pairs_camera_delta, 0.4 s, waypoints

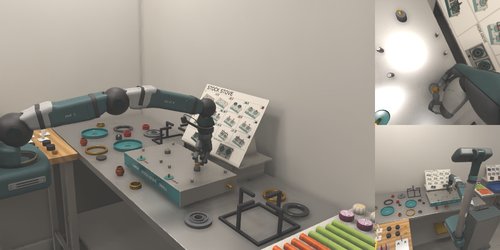R 39 162 1530, -34 91 -26, 43 39 82, 9, tips 16 31 106, 18 65 106, 7 44 68. Base. Camera 695, 1 -96 -29

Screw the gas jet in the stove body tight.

position x=+2 y=-2 z=-1 rotation rx=+5.5 ry=-0.2 rz=-16.0 grip=+8 thumb thumb_x=+0 thumb_y=-6 thumb_z=+1 index index_x=-1 index_y=+4 index_z=+1 middle middle_x=+0 middle_y=-1 middle_z=+5
